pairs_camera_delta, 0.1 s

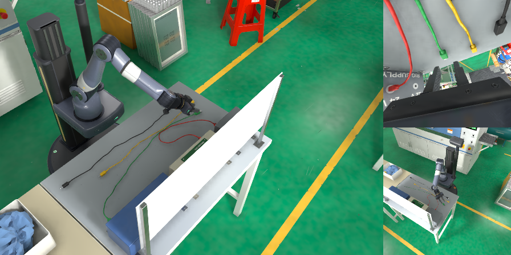R 16 -99 1785, 58 15 80, -54 -66 52, 31. Base. Camera 1345, 6 -65 -76

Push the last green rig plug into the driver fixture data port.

position x=+7 y=+11 z=+19 rotation rx=+0.0 ry=+0.3 rz=+0.5 | base forward=+0 left=+0 turn_left=+0.0
